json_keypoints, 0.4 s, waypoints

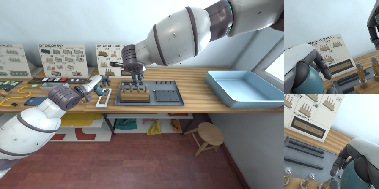R 719 26 156, 1 0 -100, 95 -30 1, 2, tips 20 43 134, 27 73 136, 9 56 79. L 703 217 134, 45 -39 -80, -85 7 -51, 10, tips 24 -36 133, 26 -80 135, 9 -54 93. Base. Head 0 45. Camera 231 0 545, 71 0 -71, 0 -100 0
{"right": {"points": [717.5, 25.4, 275.7, 708.7, 29.1, 155.6, 729.3, 22.7, 155.8], "thumb": [20.0, 42.5, 133.7], "index": [27.5, 73.1, 136.1], "middle": [8.9, 56.0, 79.1]}, "left": {"points": [648.8, 264.5, 230.2, 689.9, 218.4, 126.2, 715.9, 216.2, 141.9], "thumb": [24.1, -36.5, 133.1], "index": [25.9, -80.2, 135.1], "middle": [8.9, -54.4, 92.8]}, "base": [0.0, 0.0, 0.000], "head": [0.000, 0.786]}

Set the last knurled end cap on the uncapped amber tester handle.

{"right": {"points": [719.1, 23.5, 289.2, 704.9, 28.8, 169.0, 736.2, 19.1, 169.3], "thumb": [23.5, 34.7, 132.7], "index": [26.5, 80.3, 135.6], "middle": [8.9, 54.5, 92.3]}, "left": {"points": [648.9, 264.4, 230.1, 689.8, 218.3, 126.0, 716.0, 216.1, 141.8], "thumb": [24.1, -36.2, 133.4], "index": [25.6, -80.2, 135.0], "middle": [8.9, -54.5, 93.0]}, "base": [0.1, 0.0, 0.000]}
